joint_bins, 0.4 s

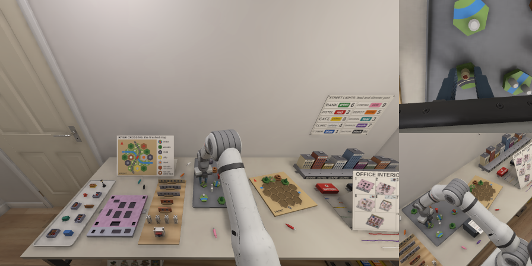R joints -12 50 91 0 40 -3, 641 128 30, 0 0 -100, 26 -96 0, 27. Torso joints 493. Base. Camera 14 150 770, 87 0 -50, 0 -100 0

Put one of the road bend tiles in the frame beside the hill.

128 128 128 128 128 128 0 128 128 128 128
